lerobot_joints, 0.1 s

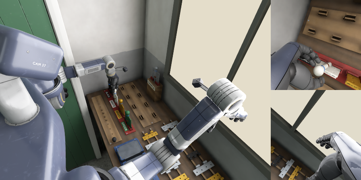R joints -10 68 15 87 -15 -115 -11, 581 -198 1259, 0 0 -100, 100 0 0, 96, tips 15 -12 123, 21 106 124, 4 106 125, -13 107 122, -28 104 102. L joints 73 71 -87 73 61 -79 49, 473 470 987, -28 -30 -91, -62 -67 41, 32, tips 15 -23 125, 24 -70 125, 7 -70 125, -10 -40 66, -22 -39 60. Torso joints 708. Base. Camera 111 -338 1749, 42 63 -66, 83 -55 0
{"right_j1.pos": -9.9, "right_j2.pos": 67.7, "right_j3.pos": 14.6, "right_j4.pos": 86.8, "right_j5.pos": -14.7, "right_j6.pos": -114.9, "right_j7.pos": -11.2, "right_grip.pos": 100, "right_thumb_x.pos": 15.0, "right_thumb_y.pos": -12.1, "right_thumb_z.pos": 123.1, "right_index_x.pos": 21.1, "right_index_y.pos": 105.7, "right_index_z.pos": 124.2, "right_middle_x.pos": 4.0, "right_middle_y.pos": 106.3, "right_middle_z.pos": 125.3, "right_ring_x.pos": -12.5, "right_ring_y.pos": 106.7, "right_ring_z.pos": 121.6, "right_little_x.pos": -28.1, "right_little_y.pos": 104.4, "right_little_z.pos": 102.2, "left_j1.pos": 72.5, "left_j2.pos": 71.2, "left_j3.pos": -86.9, "left_j4.pos": 73.4, "left_j5.pos": 61.2, "left_j6.pos": -78.9, "left_j7.pos": 49.1, "left_grip.pos": 33, "left_thumb_x.pos": 14.5, "left_thumb_y.pos": -23.0, "left_thumb_z.pos": 124.6, "left_index_x.pos": 24.0, "left_index_y.pos": -69.9, "left_index_z.pos": 125.5, "left_middle_x.pos": 6.6, "left_middle_y.pos": -69.8, "left_middle_z.pos": 125.0, "left_ring_x.pos": -10.2, "left_ring_y.pos": -40.1, "left_ring_z.pos": 66.0, "left_little_x.pos": -21.5, "left_little_y.pos": -39.0, "left_little_z.pos": 59.7, "t1.pos": 708.2, "forward.pos": 0.0, "left.pos": 0.0, "turn_left.pos": 0.0}

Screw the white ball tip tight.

{"right_j1.pos": -10.0, "right_j2.pos": 67.5, "right_j3.pos": 14.6, "right_j4.pos": 86.8, "right_j5.pos": -14.7, "right_j6.pos": -114.8, "right_j7.pos": -11.2, "right_grip.pos": 100, "right_thumb_x.pos": 14.9, "right_thumb_y.pos": -12.0, "right_thumb_z.pos": 123.1, "right_index_x.pos": 21.1, "right_index_y.pos": 105.6, "right_index_z.pos": 124.2, "right_middle_x.pos": 3.9, "right_middle_y.pos": 106.3, "right_middle_z.pos": 125.3, "right_ring_x.pos": -12.6, "right_ring_y.pos": 106.7, "right_ring_z.pos": 121.6, "right_little_x.pos": -28.2, "right_little_y.pos": 104.3, "right_little_z.pos": 102.2, "left_j1.pos": 71.4, "left_j2.pos": 70.3, "left_j3.pos": -86.0, "left_j4.pos": 73.8, "left_j5.pos": 57.4, "left_j6.pos": -85.6, "left_j7.pos": 78.4, "left_grip.pos": 33, "left_thumb_x.pos": 14.7, "left_thumb_y.pos": -22.8, "left_thumb_z.pos": 124.7, "left_index_x.pos": 23.9, "left_index_y.pos": -69.7, "left_index_z.pos": 125.5, "left_middle_x.pos": 6.1, "left_middle_y.pos": -69.5, "left_middle_z.pos": 125.0, "left_ring_x.pos": -10.3, "left_ring_y.pos": -40.1, "left_ring_z.pos": 65.8, "left_little_x.pos": -21.4, "left_little_y.pos": -38.6, "left_little_z.pos": 60.1, "t1.pos": 709.1, "forward.pos": 0.1, "left.pos": 0.0, "turn_left.pos": 0.0}
